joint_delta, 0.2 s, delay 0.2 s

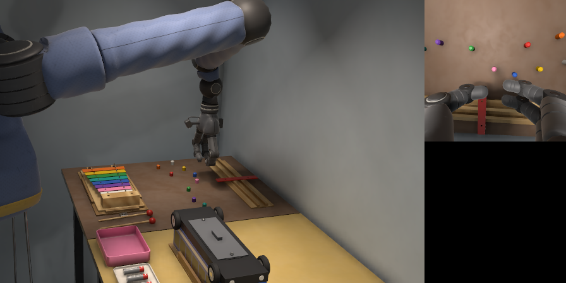R joints 105 21 -121 88 -66 15 95, 844 -96 70, -2 -1 -100, 49 87 -2, 25, tips 0 -24 159, 15 23 161, -15 23 161. Torso joints 651. Base. Camera -524 -1239 719, 74 60 -31, 65 -76 6

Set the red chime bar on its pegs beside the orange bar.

R492513467403515530399501t500500500i500500500m500500500 B500500500
